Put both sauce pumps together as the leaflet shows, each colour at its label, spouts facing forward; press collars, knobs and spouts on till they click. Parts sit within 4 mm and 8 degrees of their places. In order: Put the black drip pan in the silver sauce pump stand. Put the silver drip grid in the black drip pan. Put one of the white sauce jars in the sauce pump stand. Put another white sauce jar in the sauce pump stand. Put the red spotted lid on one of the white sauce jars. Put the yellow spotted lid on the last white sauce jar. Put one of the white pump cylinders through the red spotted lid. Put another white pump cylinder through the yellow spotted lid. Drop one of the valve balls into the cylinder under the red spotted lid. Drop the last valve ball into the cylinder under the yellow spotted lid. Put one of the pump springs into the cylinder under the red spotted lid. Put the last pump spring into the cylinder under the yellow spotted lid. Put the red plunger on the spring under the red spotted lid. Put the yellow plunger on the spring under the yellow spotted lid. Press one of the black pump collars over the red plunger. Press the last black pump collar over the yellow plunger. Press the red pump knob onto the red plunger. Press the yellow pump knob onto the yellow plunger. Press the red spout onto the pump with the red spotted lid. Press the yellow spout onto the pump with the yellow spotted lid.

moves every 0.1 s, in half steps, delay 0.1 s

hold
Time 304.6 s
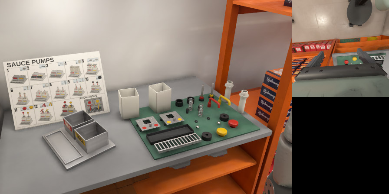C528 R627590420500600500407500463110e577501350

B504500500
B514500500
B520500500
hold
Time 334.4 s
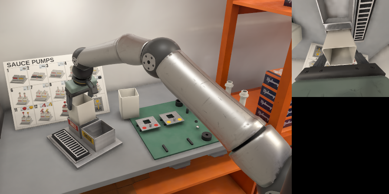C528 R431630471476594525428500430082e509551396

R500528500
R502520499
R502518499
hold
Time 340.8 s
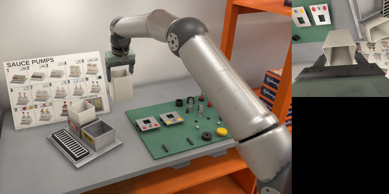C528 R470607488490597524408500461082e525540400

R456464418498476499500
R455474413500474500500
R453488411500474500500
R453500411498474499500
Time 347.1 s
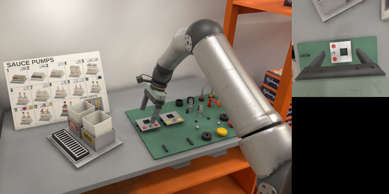C528 R499646476468594487463500593102e536543409

R500502500
R500512500
R500524500
R499534502
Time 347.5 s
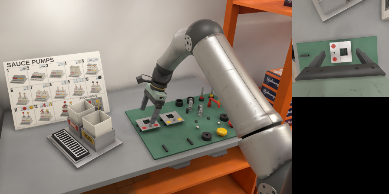C528 R499647476468594487463500593102e536543409

R500540500501498498500
R500538500
R500528500500500500500
R500514500
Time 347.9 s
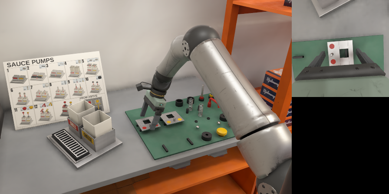C528 R499655476469594487462500593102e535548412

R500504500
hold
R500500500500500500474
hold
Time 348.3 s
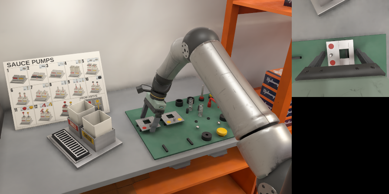C528 R499657476469594487462500593102e535549412

hold
hold
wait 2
R500484500
R500464500
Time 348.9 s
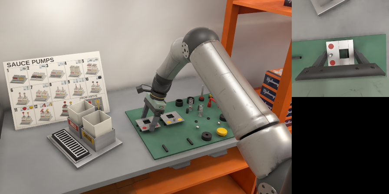C528 R499657476469594487462500593085e535549412

R496432501500502500500
R490412499500506500500
R471410499500518500500
R451424497500530500500
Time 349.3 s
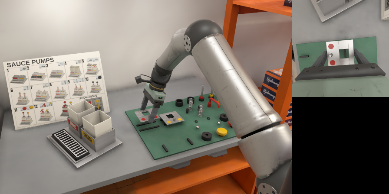C528 R498643476468594488464500593085e536542408

R439444496500536500500
R437458496500538500500
R437470496500538500500
R437476496500536500500
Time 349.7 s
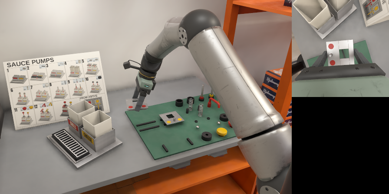C528 R486630475466594496490500600085e530535400

R435480495500536500500
R433482496502538501500
R433486495502538501500
R433488495500536500500
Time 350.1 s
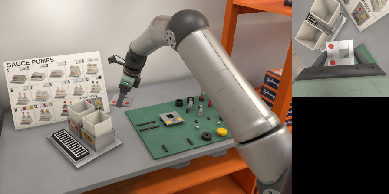C528 R471626474467594506519500598085e522535393

R431490496500536500500
R429492495500538500500
R425492492500538500500
R422494491502536501500
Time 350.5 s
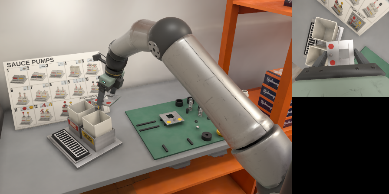C528 R456624473470594515547500588085e511538388

R415496492502534501500
R415498492500532500500
R434500493500522500500
R458498495
